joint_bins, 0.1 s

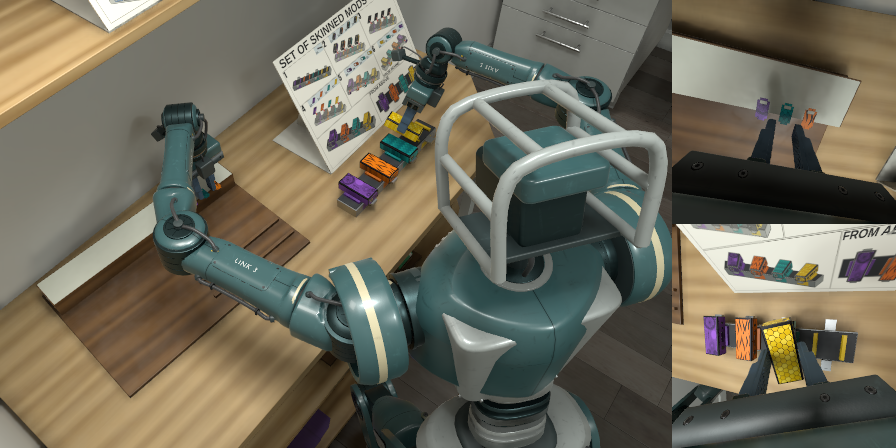R joints 93 21 -91 61 -72 78 -10, 590 -72 912, 1 34 -94, 75 -62 -21, 37. L joints 93 48 -95 60 -86 89 40, 568 409 879, 0 -1 -100, 49 -87 1, 24. Torso joints 307. Base. Camera -337 350 1876, 58 -15 -80, -29 -96 -3

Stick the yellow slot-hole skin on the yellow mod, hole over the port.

130 122 123 117 124 134 132 0 128 128 128 128 128 128 128 56 128 128 128 128
